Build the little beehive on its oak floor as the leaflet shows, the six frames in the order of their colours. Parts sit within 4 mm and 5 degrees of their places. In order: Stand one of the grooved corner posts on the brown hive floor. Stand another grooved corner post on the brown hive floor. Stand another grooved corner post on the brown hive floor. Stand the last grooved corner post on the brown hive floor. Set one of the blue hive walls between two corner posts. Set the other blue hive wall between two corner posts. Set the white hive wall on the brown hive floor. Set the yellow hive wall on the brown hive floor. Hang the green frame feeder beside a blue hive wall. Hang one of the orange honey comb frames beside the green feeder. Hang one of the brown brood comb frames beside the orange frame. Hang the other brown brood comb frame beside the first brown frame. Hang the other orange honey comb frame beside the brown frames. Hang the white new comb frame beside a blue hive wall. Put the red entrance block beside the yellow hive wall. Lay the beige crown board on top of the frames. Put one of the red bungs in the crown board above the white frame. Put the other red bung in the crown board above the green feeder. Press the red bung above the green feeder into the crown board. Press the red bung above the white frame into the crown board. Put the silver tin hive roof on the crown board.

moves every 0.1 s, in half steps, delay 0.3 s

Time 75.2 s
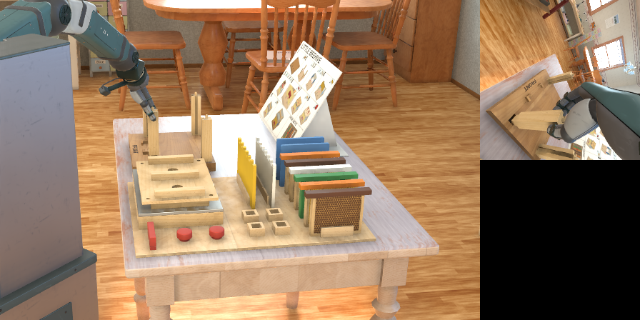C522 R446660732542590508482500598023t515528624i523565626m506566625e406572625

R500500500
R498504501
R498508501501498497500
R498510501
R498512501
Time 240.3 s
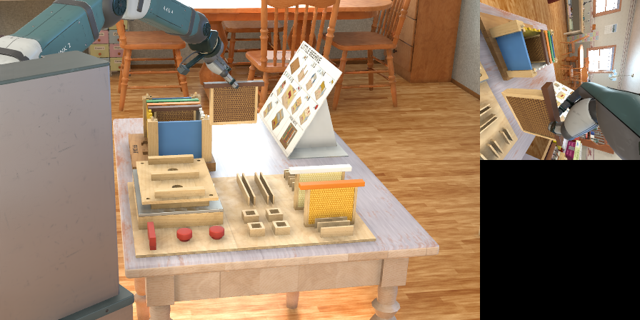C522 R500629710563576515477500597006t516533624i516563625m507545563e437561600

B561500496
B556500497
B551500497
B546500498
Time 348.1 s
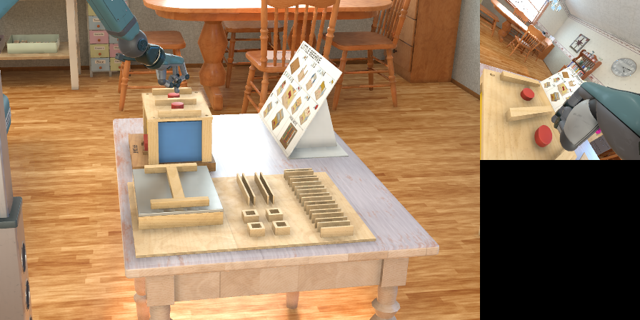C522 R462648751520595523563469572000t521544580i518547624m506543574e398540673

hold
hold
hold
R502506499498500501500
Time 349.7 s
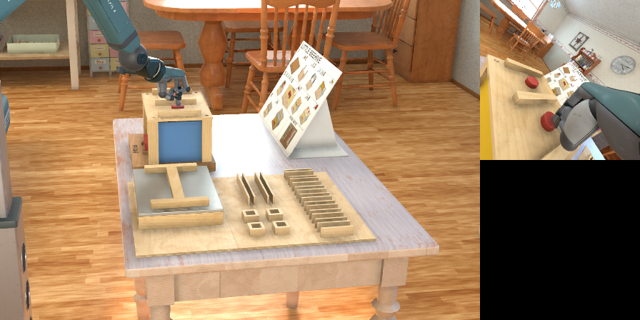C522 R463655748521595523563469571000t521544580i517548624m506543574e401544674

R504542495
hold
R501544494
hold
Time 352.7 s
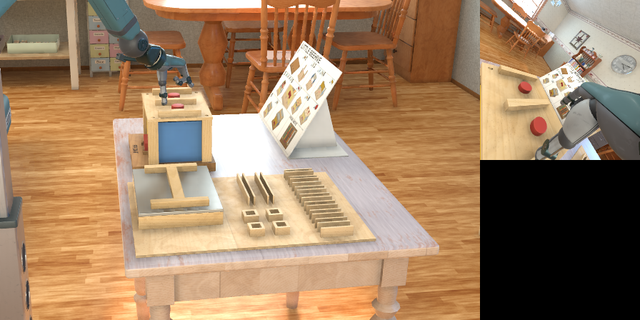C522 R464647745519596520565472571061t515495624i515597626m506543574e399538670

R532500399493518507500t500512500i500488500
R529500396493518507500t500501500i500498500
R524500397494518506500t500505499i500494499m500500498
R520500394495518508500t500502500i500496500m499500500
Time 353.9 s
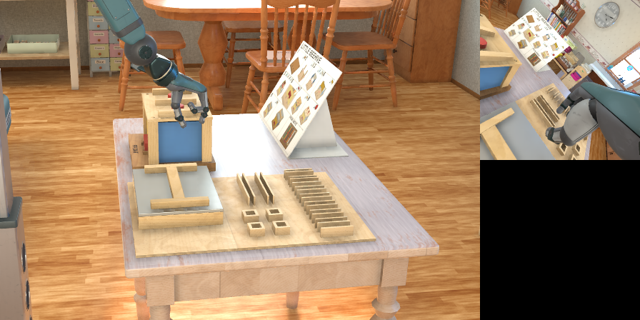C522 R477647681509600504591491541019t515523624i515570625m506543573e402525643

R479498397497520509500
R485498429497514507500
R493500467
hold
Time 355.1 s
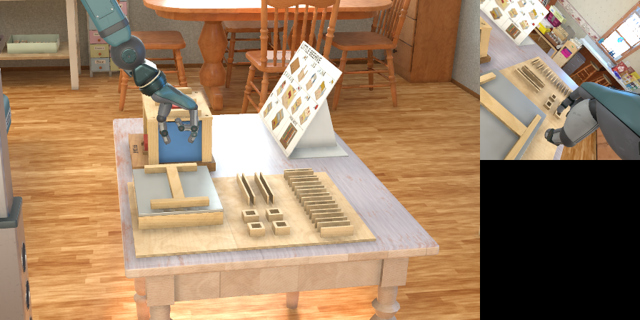C522 R472647650499600499598501521024t515520624i515574625m506543574e398520631

B550499494
B542499496
B528499499
B512500500
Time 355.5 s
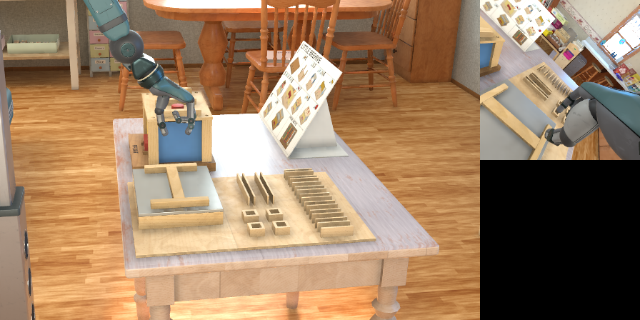C522 R469647666499600499598501521024t515520624i515574625m506543574e395520647

hold
hold
hold
hold
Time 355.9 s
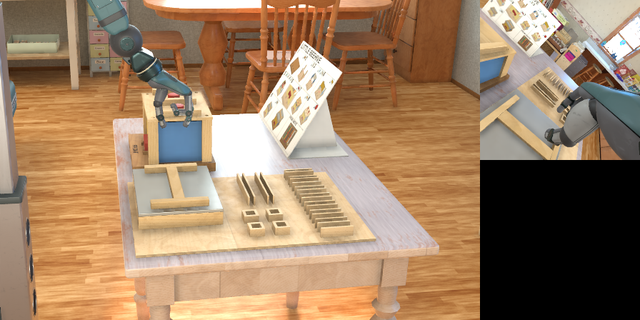C522 R467647678499600499598501520024t515520624i515574625m506543574e393520659

hold
hold
hold
R500506500
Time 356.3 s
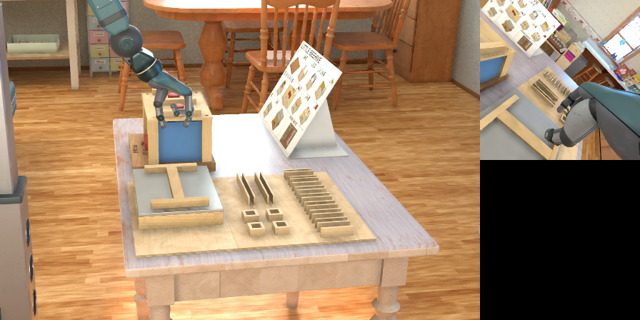C522 R467647678499600499598501520024t515520624i515574625m506543574e393520659

R501542497
R500582496
R500604496500502500500
R500604496
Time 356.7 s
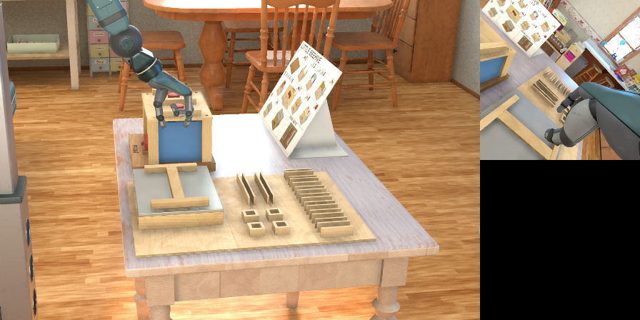C522 R467647678499600499598501520024t515520624i515574625m506543574e393520659

R498594497502502499500
R499578498
R500546500
hold
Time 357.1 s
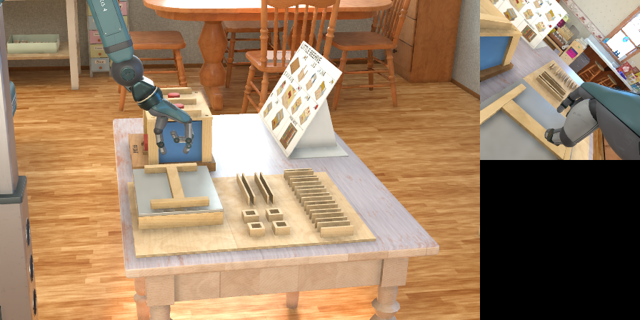C522 R467667677499600499598501520024t515520624i515574625m506543574e408532662

R499500498
hold
hold
hold
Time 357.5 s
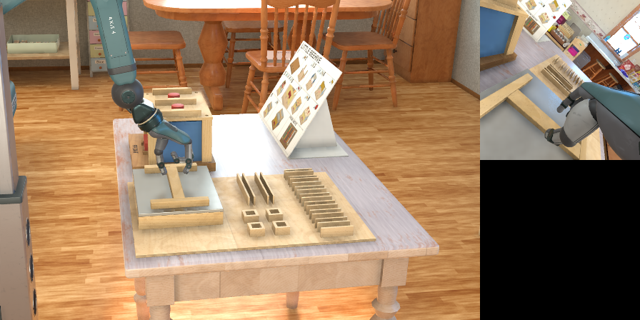C522 R467677677499600500598501519024t515520624i515574625m506543574e415540663

R500518500
R500538500
R500544500
R500534500
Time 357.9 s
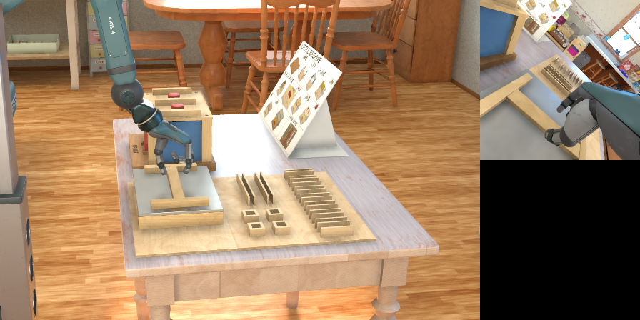C522 R467677677499600500598501519024t515520624i515574625m506543574e415540663

R498518501
hold
R500500500
hold
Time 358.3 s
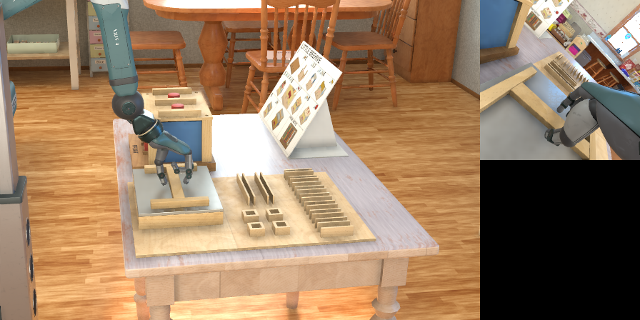C522 R467685677499600500598501519024t515520624i515574625m506543574e420546664

hold
hold
Rt500505500i500496500
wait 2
Rt500504500i500496500
Rt500503500
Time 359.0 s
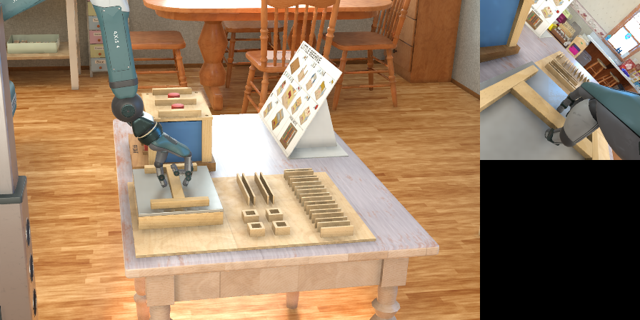C522 R467686677500600500598501519021t515522624i516572625m506543574e420547664

Rt500503500i500496500
Rt500503500i500496500
Rt500504500i500499500
Rt500503499i500497499
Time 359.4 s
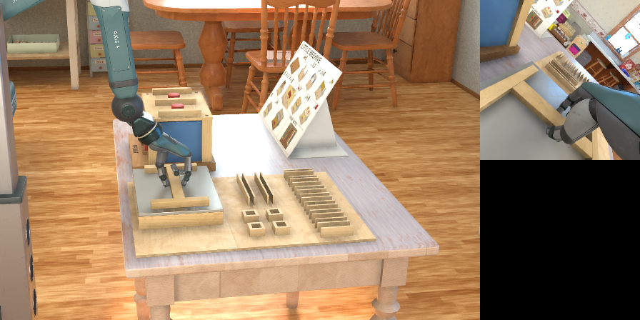C522 R467686677500600500598501519014t515526624i516568625m506543574e420547664

Rt501510497i501490497m500500498
Rt501517495i502483495m500500497
Rt501518495i502482495m500500497
Ri502482495m500500497
Rm500500497
R500488500m500500497
R500470500t502518494m500500497
R502446499
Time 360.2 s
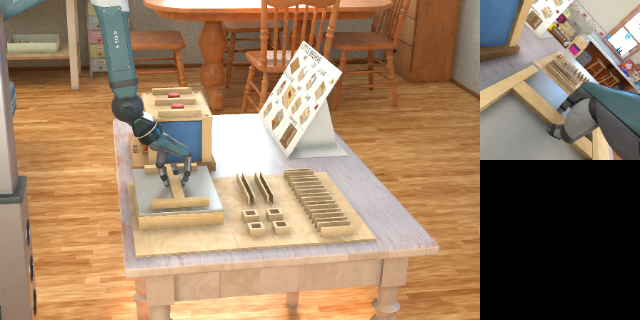C522 R467686677500600500598501519011t515528624i515566625m506543570e420547664

R499426498m500500497
R500412500
R500404500i503482494m500500497
R500400500
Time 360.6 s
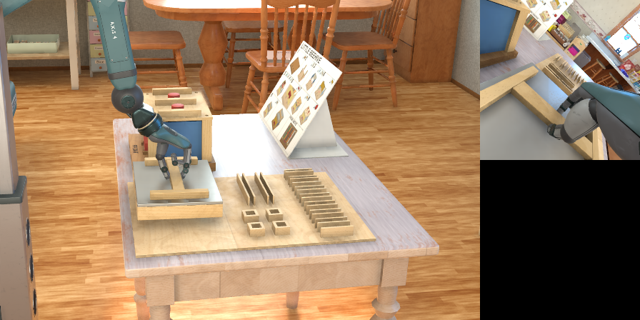C522 R467678677500600500598500519011t515529624i515566625m506543567e417542663

R500398500
R500398500t501517495m500501499
R500398500
R514414510500498500500
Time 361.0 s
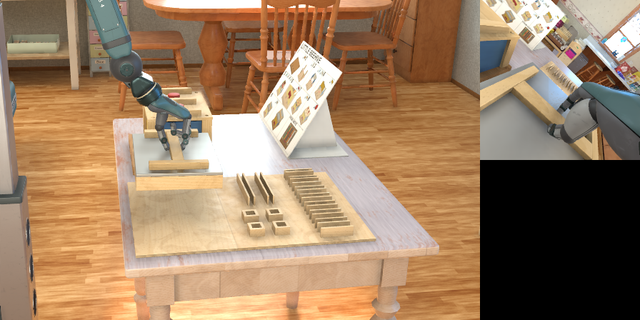C522 R467658677500600500598500519011t515529624i515566625m506543564e404528661

R539444525500496500500
R544474529
R527492516500498500500
R506496506500498500500
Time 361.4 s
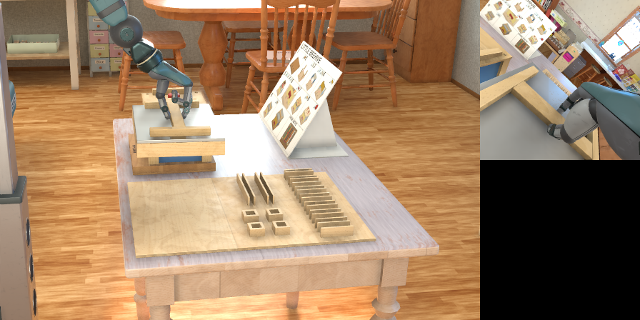C522 R468639678500600500598500520012t515528624i515566625m506544563e388518658

hold
hold
B502500500
B510500499
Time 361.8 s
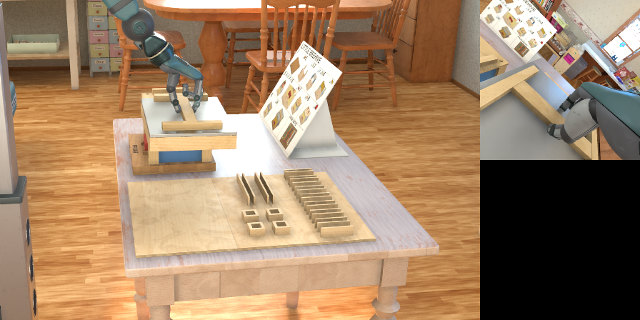C522 R473638681499600499598501521012t515528624i515566625m506544563e390518659

B521500499
R498498504 B532500498
B541500498
B550500497
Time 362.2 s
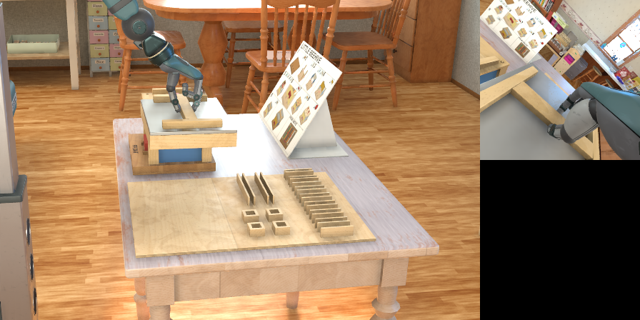C522 R473638683499600500598501521012t515528624i515566625m506544563e390518661

B557500497
B563500497
B566500497
B569500497
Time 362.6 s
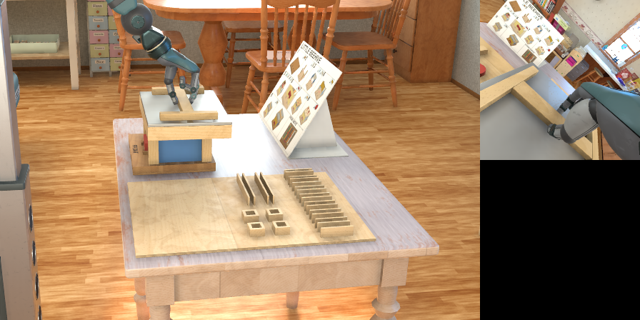C522 R470638701499600500598501521012t515528624i515566625m506544563e387518677

B569500497
B567500497
B564500498
B559500498
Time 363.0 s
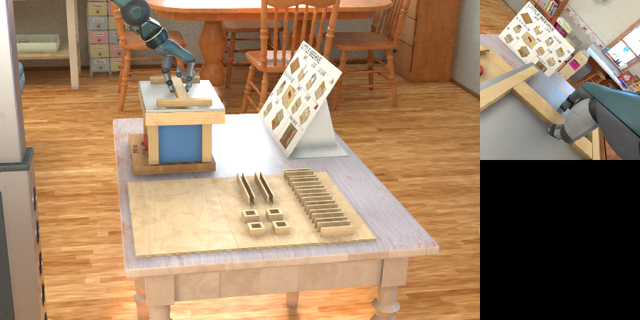C522 R466638728499600500598501520012t515528624i515566625m506544563e382518704

B552500498
B544500498
B534500499
B524500499
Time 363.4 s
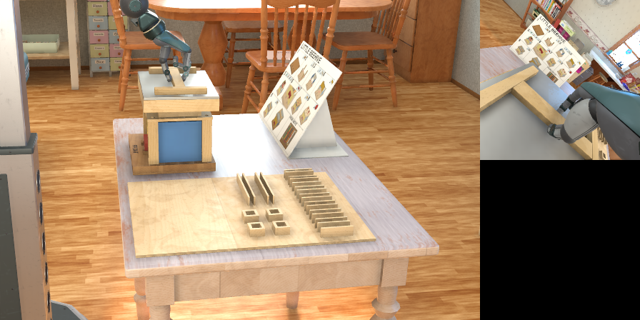C522 R462638754499600499598501520012t515528624i515566625m506544563e378518731

B512500499
hold
hold
hold
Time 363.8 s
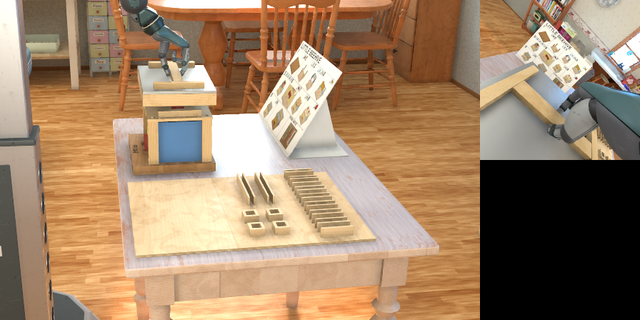C522 R460638766499600499598501519012t515528624i515566625m506544563e376518746

hold
hold
hold
hold
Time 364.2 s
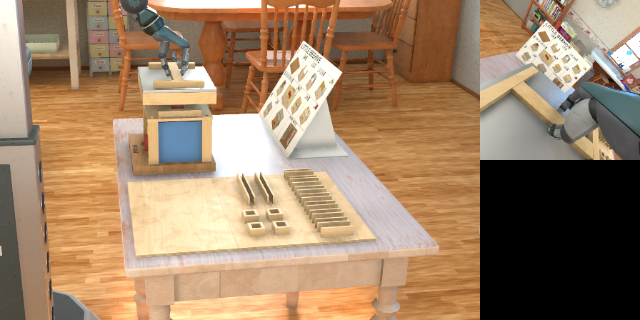C522 R460638766499600500598501519012t515528624i515566625m506544563e376518746

R500512493499500498500
R502528485498498497500t500518495m500501500
R501534487
R501528494
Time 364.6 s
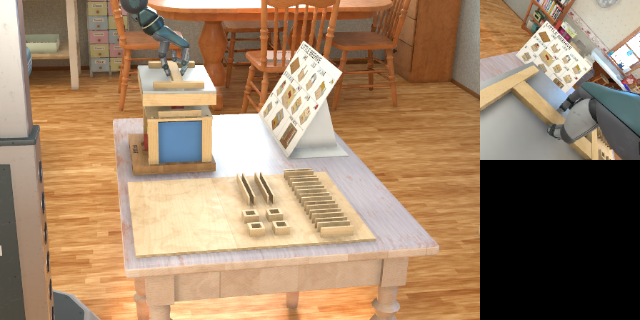C522 R460638766500600499598500519012t515528624i515566625m506544563e376518746

R499516498500500500500
hold
hold
hold
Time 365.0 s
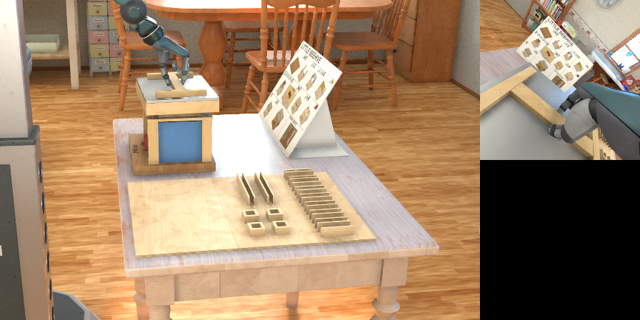C522 R460645764501600498598500520012t514528624i515566625m506545563e380521747

hold
hold
hold
hold
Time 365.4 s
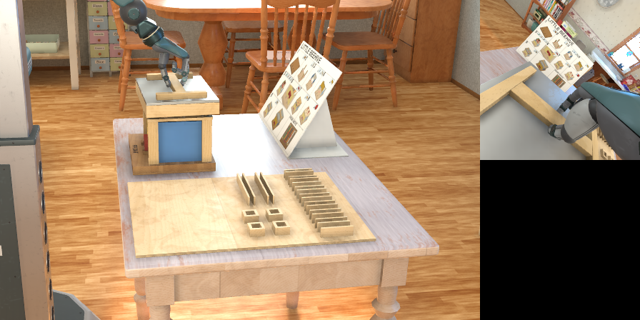C522 R460645764501600498598500520012t514528624i515566625m506545563e381522747

R500496500
hold
hold
hold
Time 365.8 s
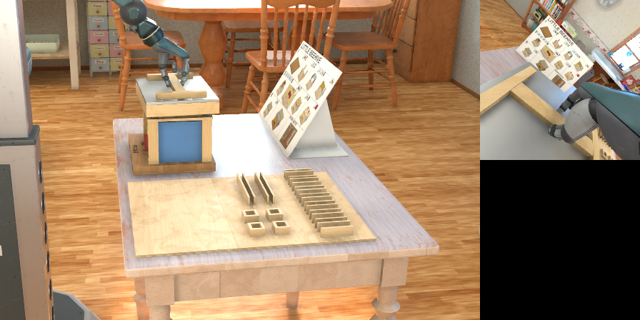C522 R460645764501600498598500520012t514528624i515566625m506545563e381522747

R499502498503504501500t503518494
R500506496506510501500
R500510496506508501500
R499510498
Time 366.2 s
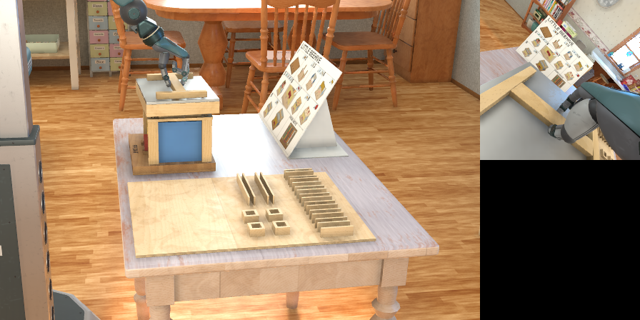C522 R460645764501600498598500519012t514528624i515566625m506545563e381522747

R500512500
R500514500
R497518499
R497522499
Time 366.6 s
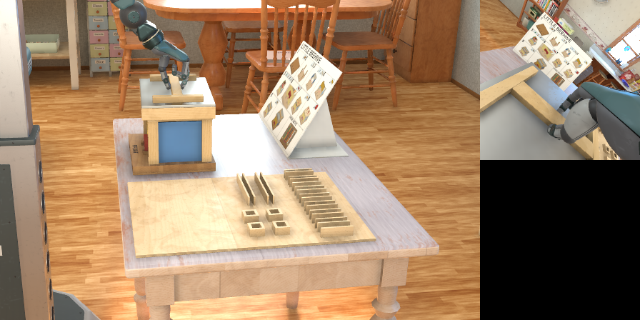C522 R460647764500600501599500515012t515529624i515566625m506545563e382523747

R497522499499500503500
hold
hold
R497500499
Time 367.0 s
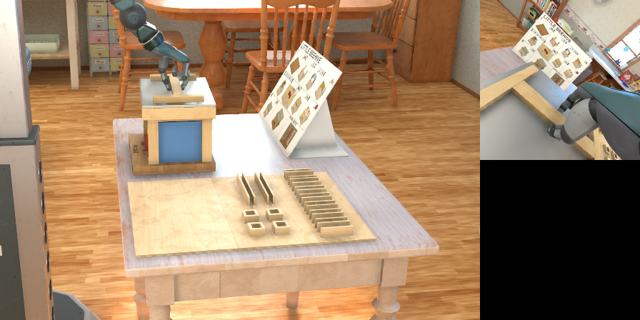C522 R460648764501600501599499515012t515528623i515565625m506545563e383523747

R499480498500500500500
R502472499
R500470500
R500480500
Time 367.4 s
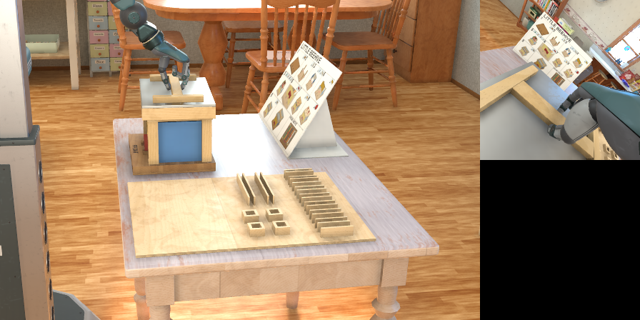C522 R460648764500600501599500515012t515528624i515565625m506545563e383523747

R500492500
hold
hold
R498504501499498498500
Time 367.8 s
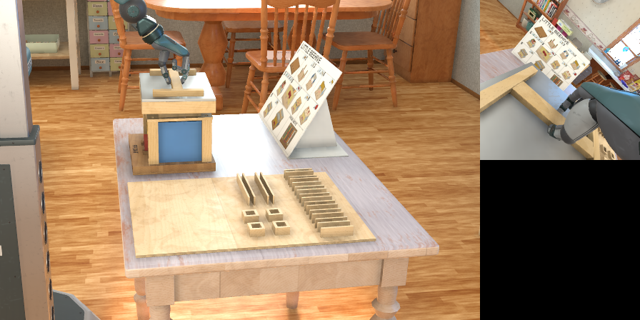C522 R460643763501600501599499515012t515528624i515565625m506545563e380521746

R498512501497496499500
R497516502497494499500
R498514504
R498512501499498498500
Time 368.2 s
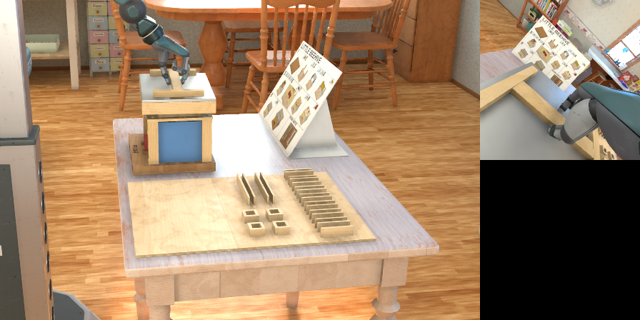C522 R460644764501600501599499516012t515528624i515565625m506545563e380521746

R500512500
R500512500
R498512501
R498512501
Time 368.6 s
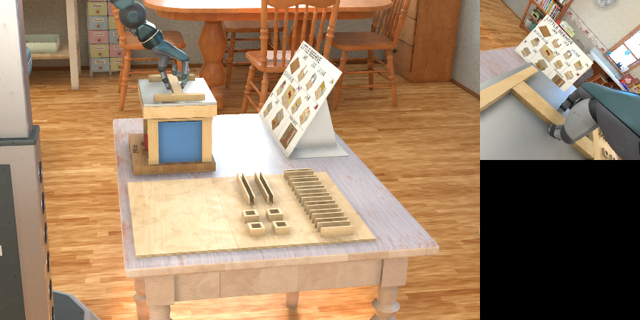C522 R460648764502600499598498518012t515528624i515565625m506545563e382522747

R500510500
R500506500
hold
hold
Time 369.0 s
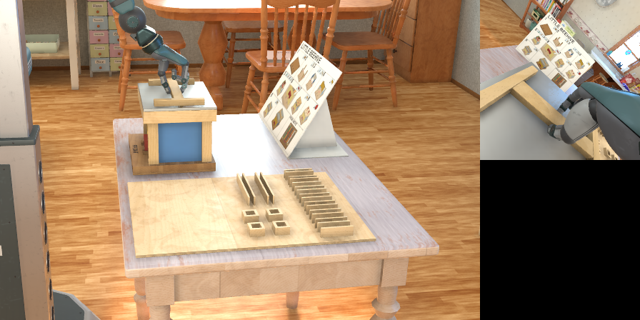C522 R460651764502600499598498518012t515528624i515565625m506545563e385524747

R500498500t501514496i502487496
Rt501505499i501496499
Rt500499500i500501500
Rt500497500i500503500
Rt500495500i500505500
Rt500482500i500518500m500499505
Rt500479500i500521500m500498507
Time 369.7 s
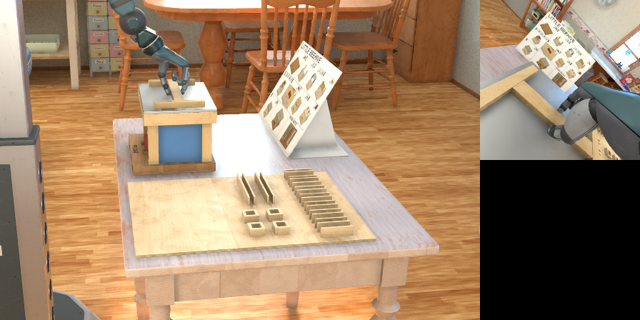C522 R460652764502600499598498518014t515527624i515567625m506545563e385525747

Rt500483500i500516500m500498507
Rm500500506
Rm500500505
hold
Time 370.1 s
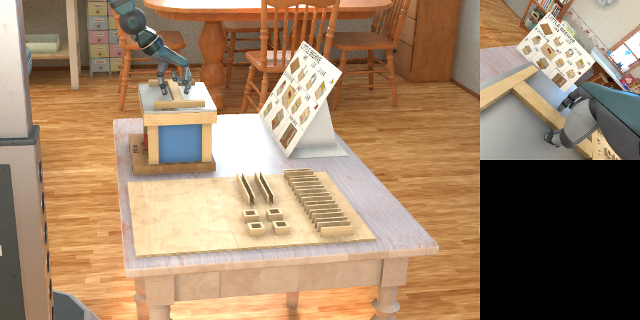C522 R460651764502600499598498518036t515513624i515582625m506544567e385525747

hold
hold
R499488498
R499472498
